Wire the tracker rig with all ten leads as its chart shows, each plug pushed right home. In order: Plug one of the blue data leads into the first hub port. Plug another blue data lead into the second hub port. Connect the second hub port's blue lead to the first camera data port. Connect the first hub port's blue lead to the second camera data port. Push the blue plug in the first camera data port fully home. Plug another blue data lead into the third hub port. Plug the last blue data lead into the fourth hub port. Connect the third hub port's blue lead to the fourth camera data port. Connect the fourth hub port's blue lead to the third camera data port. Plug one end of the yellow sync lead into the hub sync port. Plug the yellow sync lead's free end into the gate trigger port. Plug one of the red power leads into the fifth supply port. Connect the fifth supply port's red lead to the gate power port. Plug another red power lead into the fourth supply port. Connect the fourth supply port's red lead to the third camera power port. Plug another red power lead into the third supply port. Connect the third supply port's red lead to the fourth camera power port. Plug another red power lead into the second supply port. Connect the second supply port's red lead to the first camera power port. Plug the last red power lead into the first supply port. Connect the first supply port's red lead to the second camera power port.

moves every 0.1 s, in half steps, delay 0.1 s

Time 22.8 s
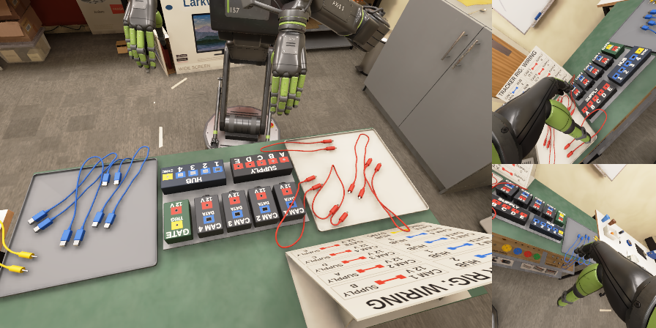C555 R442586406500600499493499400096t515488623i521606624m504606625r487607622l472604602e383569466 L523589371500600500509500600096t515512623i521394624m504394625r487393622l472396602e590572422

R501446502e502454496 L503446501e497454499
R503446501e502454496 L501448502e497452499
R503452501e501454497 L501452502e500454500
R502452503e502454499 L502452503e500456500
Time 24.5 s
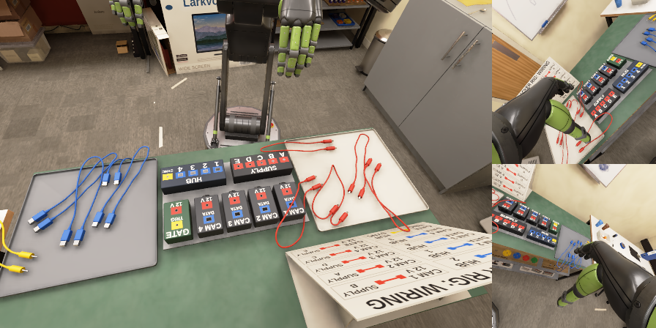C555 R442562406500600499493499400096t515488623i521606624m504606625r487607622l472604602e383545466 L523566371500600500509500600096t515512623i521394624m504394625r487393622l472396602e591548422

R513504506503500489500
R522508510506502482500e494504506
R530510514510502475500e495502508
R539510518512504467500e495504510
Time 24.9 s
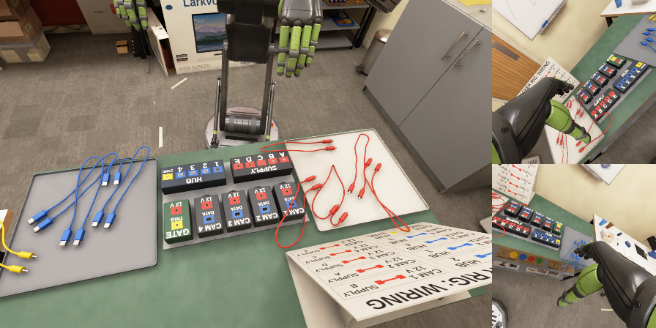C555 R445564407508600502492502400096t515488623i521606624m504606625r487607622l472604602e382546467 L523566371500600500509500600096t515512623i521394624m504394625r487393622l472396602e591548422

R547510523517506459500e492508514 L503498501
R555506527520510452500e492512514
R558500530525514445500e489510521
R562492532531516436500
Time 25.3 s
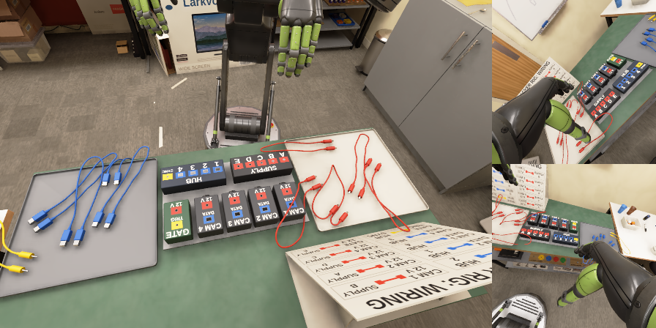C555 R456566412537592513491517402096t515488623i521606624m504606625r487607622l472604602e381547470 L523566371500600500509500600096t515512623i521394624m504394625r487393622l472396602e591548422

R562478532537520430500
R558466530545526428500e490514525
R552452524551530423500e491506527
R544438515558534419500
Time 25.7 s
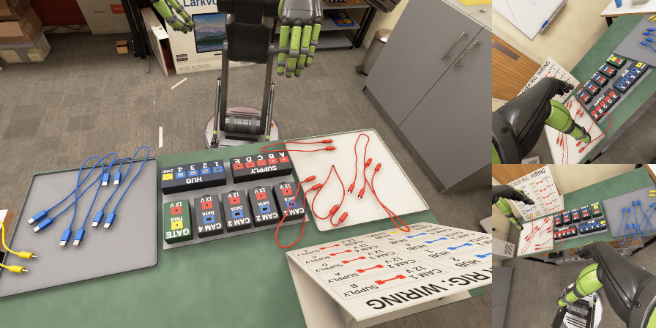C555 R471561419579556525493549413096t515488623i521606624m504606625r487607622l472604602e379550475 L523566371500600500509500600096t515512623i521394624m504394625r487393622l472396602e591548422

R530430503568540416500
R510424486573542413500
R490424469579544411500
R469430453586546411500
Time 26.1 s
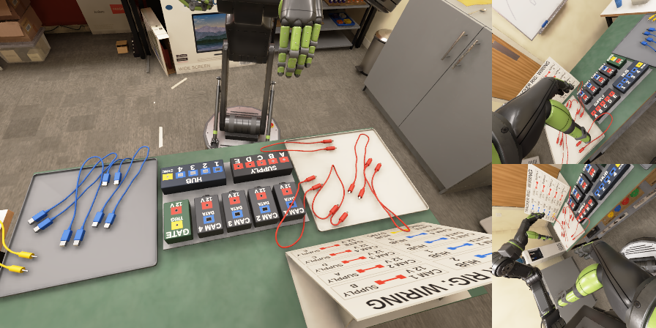C555 R478542418598479504520586453096t515488623i521606624m504606625r487607622l472604602e376553484 L523566371500600500509500600096t515512623i521394624m504394625r487393622l472396602e591548422

R446444439590546409500
R426462430591548408500
R409486425594548409500
R396512428592548410500
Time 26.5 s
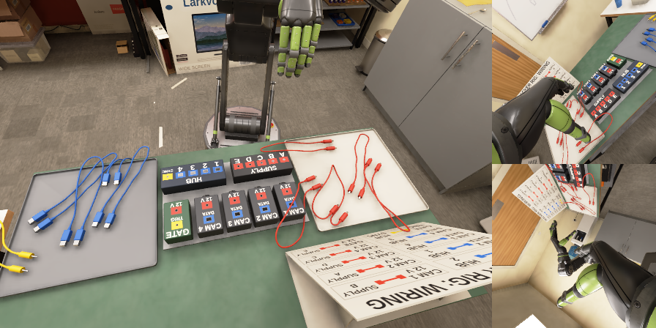C555 R466530404565442451563577492096t515488623i521606624m504606625r487607622l472604602e375553490 L523566371500600500509500600096t515512623i521394624m504394625r487393622l472396602e591548422

R389540435590550409500
R387564447588552410500
R388584463586552414500
R393598484581554417500
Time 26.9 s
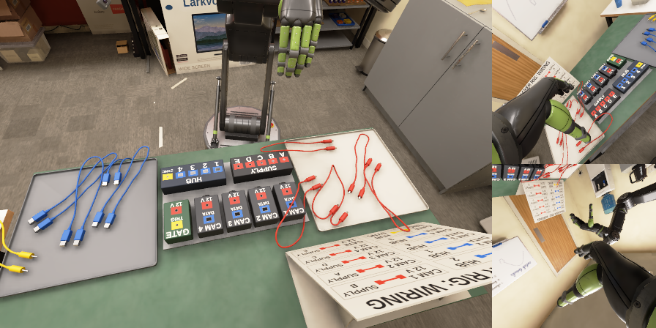C555 R439540387503472404598521497096t515488623i521606624m504606625r487607622l472604602e373551497 L523566371500600500509500600096t515512623i521394624m504394625r487393622l472396602e591548422

R403606503575556420500
R415610522571556425500
R429608537567556433500
R442602550562554440500
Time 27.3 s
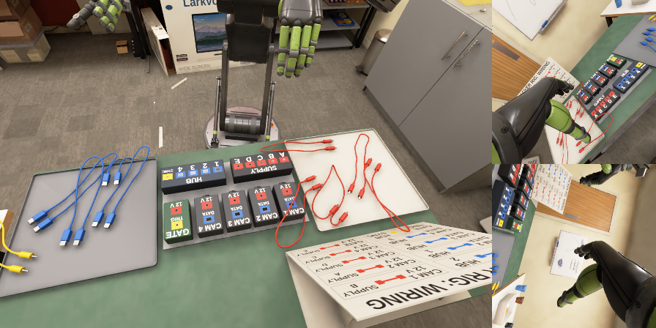C555 R413569387465548419582473449096t515488623i521606624m504606625r487607622l472604602e373546505 L523566371500600500509500600096t515512623i521394624m504394625r487393622l472396602e591548422

R454592559555552447500
R465580564549550453500
R473568563546548460500
R481556561541542468500
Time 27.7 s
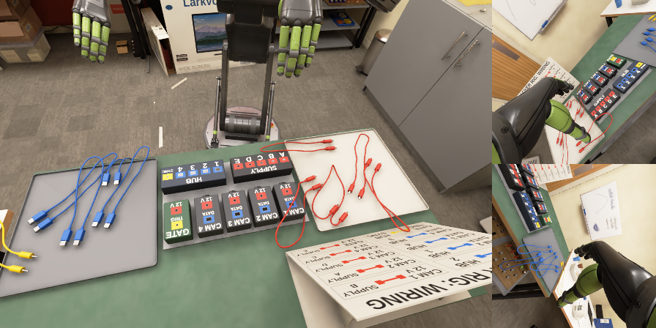C555 R403591401468587462543477413096t515488623i521606624m504606625r487607622l472604602e373543508 L523566371500600500509500600096t515512623i521394624m504394625r487393622l472396602e591548422

R488544557534536474500
R493534549528530480500
R495524538521522485500
R496514528515516491500
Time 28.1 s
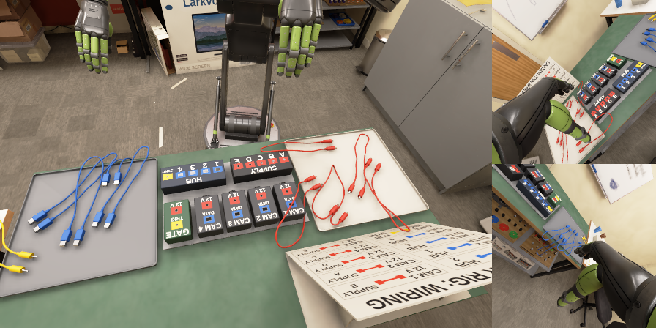C555 R401601414479597491516495401096t515488623i521606624m504606625r487607622l472604602e373541510 L523566371500600500509500600096t515512623i521394624m504394625r487393622l472396602e591548422

R500508519509510495500
R503502508503504498500
hold
R503496501
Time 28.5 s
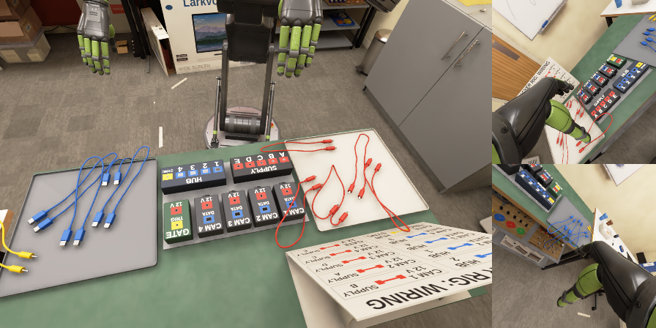C555 R400603417483599498510500400096t515488623i521606624m504606625r487607622l472604602e373541510 L523566371500600500509500600096t515512623i521394624m504394625r487393622l472396602e591548422

hold
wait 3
R504494502
hold
hold
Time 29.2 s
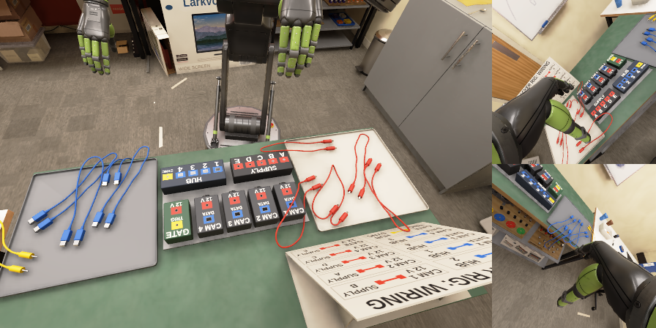C555 R400603417483598498510500400096t515488623i521606624m504606625r487607622l472604602e373541510 L523566371500600500509500600096t515512623i521394624m504394625r487393622l472396602e591548422

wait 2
Ri499500500m500487500r500495501
Ri496500500m500461491r500472499l501485506
Ri495500500m501443468r501440477l505454502
Ri495500500m502453454r502441452l507437478
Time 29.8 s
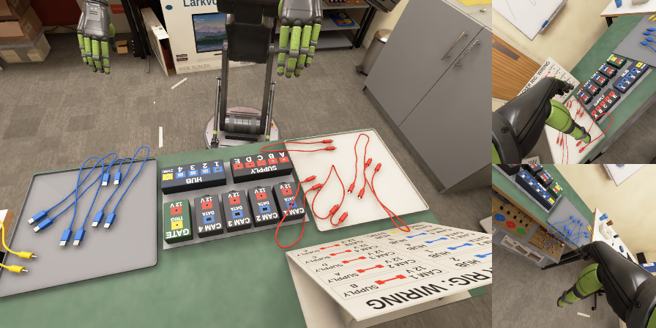C555 R400602417483598498510500400095t515488623i520606624m504590624r487598623l472601604e373541510 L523566371500600500509500600096t515512623i521394624m504394625r487393622l472396602e591548422

Rm502477460r505466447l506452454
Rr502492467l504481457
Rm501499492l500499478
Rl501500496
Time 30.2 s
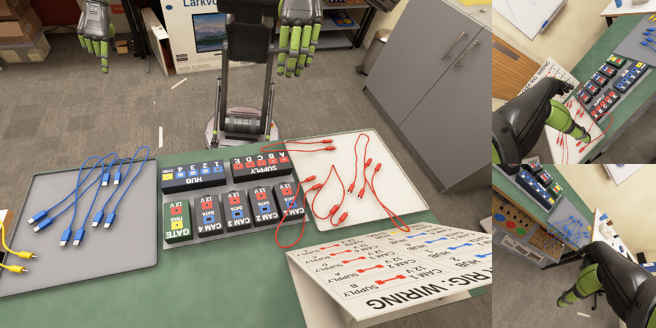C555 R400602417483598498510500400072t515488623i515605624m506544577r490540569l478537567e373541510 L523566371500600500509500600096t515512623i521394624m504394625r487393622l472396602e591548422

Rm500500499r500500499l501500498
Li499500500m500505500r500501500
Li497500500m500529496r500518501l500505503
Li495500500m501553477r501547490l503533506
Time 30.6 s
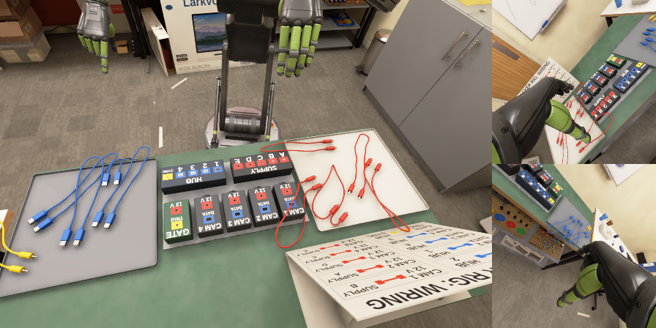C555 R400602417483598498510500400072t515488623i515605624m506544574r490540566l479539560e373541510 L523566371500600500509500600096t515512623i520394624m504403625r487398622l472397603e591548422

Li495500500m502553460r502563461l507560489
Lm502532455r502545449l507558460
Lr501518457l502530454
Lm500501489r501502480l500506469
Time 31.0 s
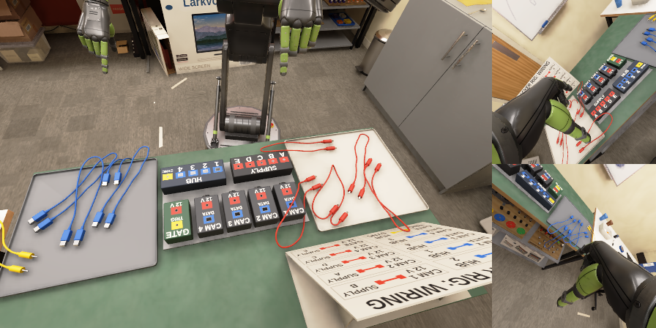C555 R400602417483598498510500400072t515488623i515605624m506544574r490540566l479539560e373541510 L523566371500600500508500600072t515512623i515395624m506456581r489459579l478462580e591548422

Lm500501497l501499489
Lr500500498l501500496
hold
Lm500500499r500500499
hold
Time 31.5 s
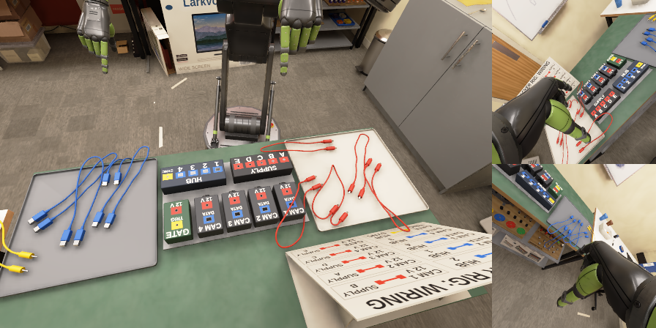C555 R400602417483598498510500400072t515488623i515605624m506544574r490540566l479539560e373541510 L523566371500600500509500600072t515512623i515395624m506457574r490460566l479461560e591548422

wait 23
B505501500
B515503501
B526506502
B536508502
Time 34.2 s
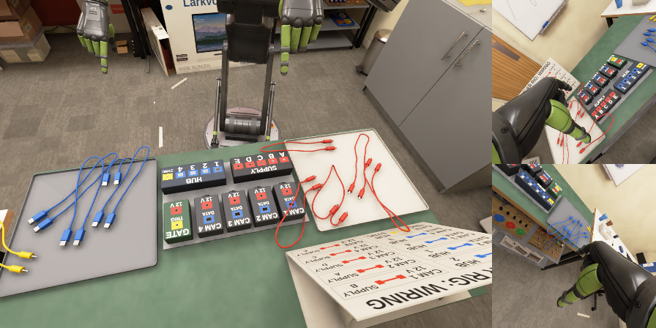C555 R401602416483598498510499401072t515488623i515605624m506544574r490540566l479539560e374541507 L523565369500600499508501600072t515512623i515395624m506456574r490460566l479461560e591548419

B545510503
B550511503
B553512503
B553512503
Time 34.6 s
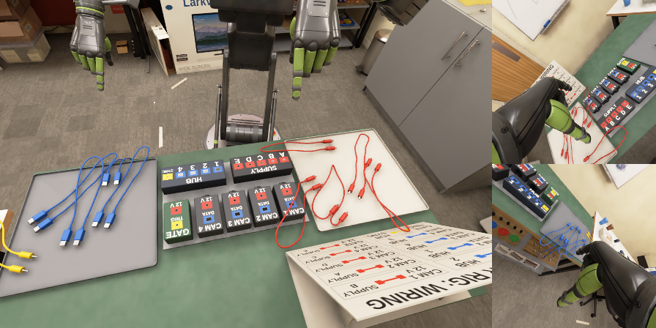C555 R404602395483598498511500401072t515488623i515605624m506544574r490540566l479539560e376541487 L527566349500600500508500600072t515512623i515395624m506456574r490460566l479461560e595548401

B550511503
R501496506 B544510503
B537508503
R503496508 B528506502
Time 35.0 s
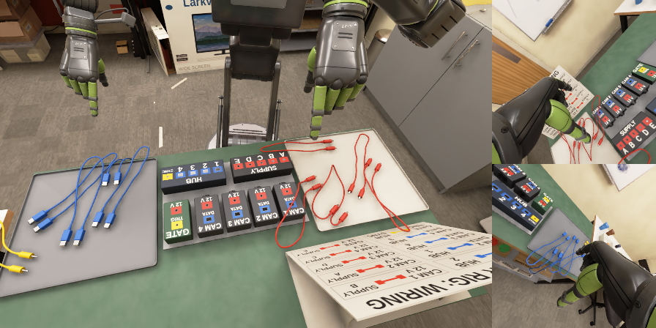C555 R409603371483598498512500401072t515488623i515605624m506544574r490540566l479539560e380541464 L532566327500600500507500600072t515512623i515395624m506456574r490460566l479461560e599548380

B518504501
hold
hold
B500500500
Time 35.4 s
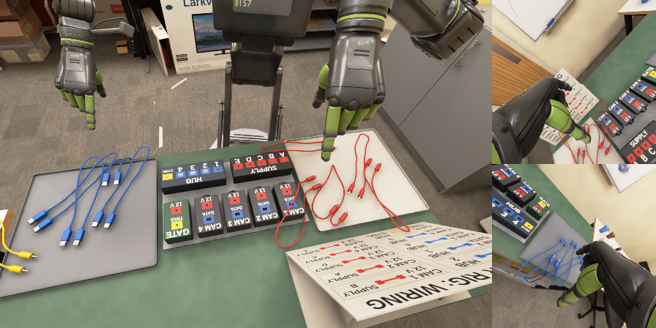C555 R411603362483598498512500401072t515488623i515605624m506544574r490540566l479539560e381540456 L534566318500600500506500600072t515512623i515395624m506456574r490460566l479461560e601548372

hold
Rt500503501i500494501
R506502480500496500500t500512502i500483502
R508504467500492500500t500511501i500484501
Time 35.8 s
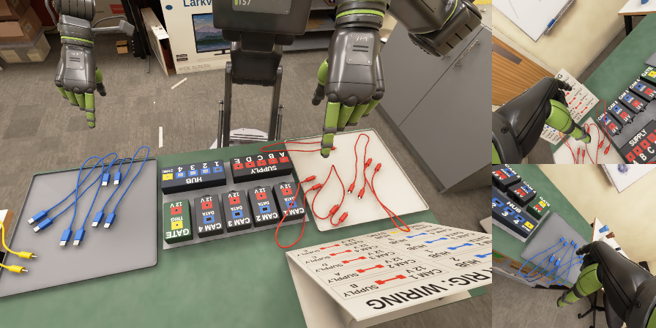C555 R410602363483598498512500401071t515488623i515604624m506544574r490540566l479539560e381541455 L534565319500600500506500600072t515512623i515395624m506456574r490460566l479461560e601548372

R511508446499488503500t500513500i500487500
R515512422499482503500t500509500i500489500
R517518410499476503500t500511500i500487500
R517522410498474504500t500513500i500487500
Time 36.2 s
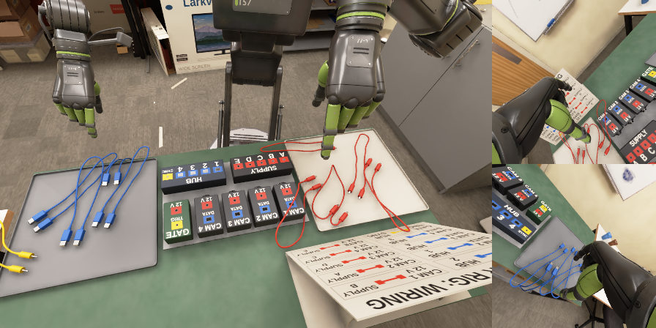C555 R413605348482598496524500403044t515505625i515583625m506544574r490540566l479539560e383556439 L534565319500600500506500600072t515512623i515395624m506456574r490460566l479461560e601548372

R516524415496470505500i500488500
R512526424496466505500t500510500i500493500
R511528430496464505500t500509500i500495500
R510530433496464505500t500510500i500496500
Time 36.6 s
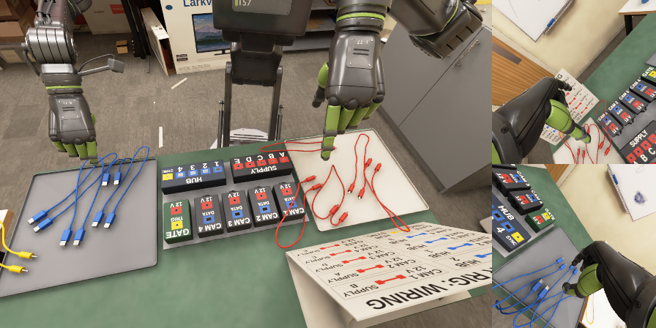C555 R416612329481598490546500411024t515518625i515570625m506544574r490540566l479539560e389566424 L534566319500600500506500600072t515512623i515395624m506456574r490460566l479461560e601548372

R507528439496462505500t500502499i500495499l500500499
R506526449495462503500t501518495i503478494m500500498r500500498l500500498
R504524465495464503500t500503499i500497499m499500500r500500499l500500499
R501522476495464503500t502521494i503483494m500500498r500500498l500501498
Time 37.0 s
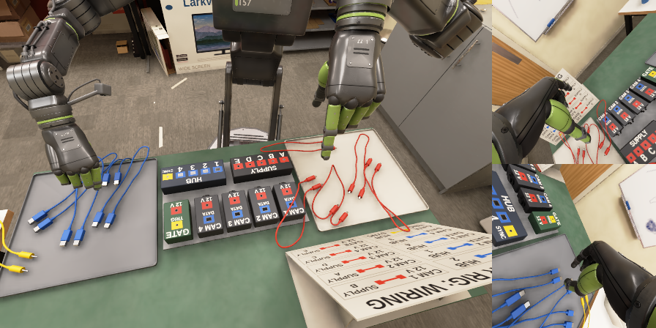C555 R417618317482597484567500426012t515526623i516561624m506544574r490540566l479539559e394571415 L534566319500600500506500600072t515512623i515395624m506456574r490460566l479461560e601548372

R499522479495462503500t499495502i498512503m500500501r500500501l500500501
R500524481495462503500l500500501
R501524483495462503500
R499522487495462503500
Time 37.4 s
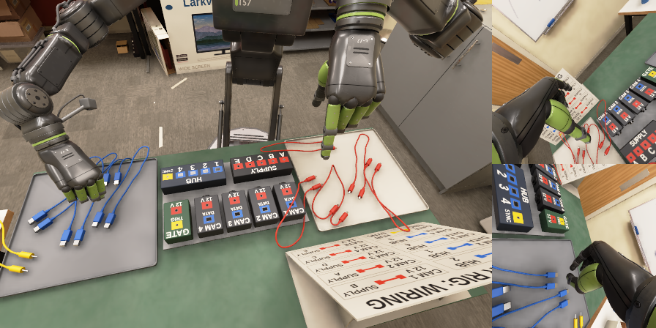C555 R417623311486596477585499447006t515532623i516561624m506544574r490540566l479539559e400574408 L534565319500600500506500600072t515512623i515395624m506456574r490460566l479461560e601548372

R496522498497464502500
R495522508497466502500
R495516510497472502500
R499510510497480502500
